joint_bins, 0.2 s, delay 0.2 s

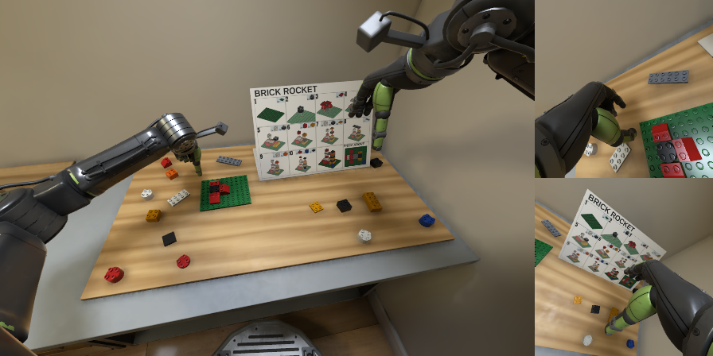R joints 108 54 -72 116 -98 97 -120, 446 -210 311, 0 0 -100, 100 0 0, 96, tips 15 -12 123, 21 106 124, 4 106 125, -13 107 122, -28 104 102. L joints 72 38 -70 94 41 -88 71, 587 209 86, 0 1 -100, -93 -37 0, 28, tips 15 -17 124, 15 -77 126, 6 -44 74, -10 -40 66, -22 -40 58. Torso joints 305. Base. Head -2 46. Camera 103 -3 525, 69 -2 -72, -3 -100 0

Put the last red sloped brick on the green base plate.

128 128 128 128 128 128 128 255 128 128 128 128 128 128 128 128 128 128 128 128 128 128 128 130 126 132 96 127 139 117 74 128 128 128 128 128 128 128 128 128 128 128 128 128 128 128 128 128 128 128 128 128
